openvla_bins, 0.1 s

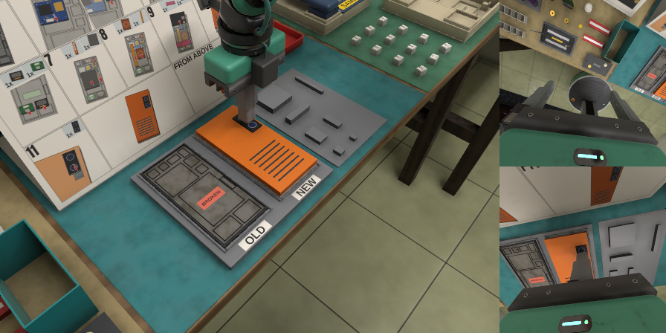R -4 -81 618, 1 65 76, 69 -56 47, 0. L -196 113 208, -1 64 76, 49 -66 56, 110. Camera 467, 1 -64 -77

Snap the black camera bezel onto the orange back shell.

128 129 129 128 128 128 0 128 128 128 128 128 128 255
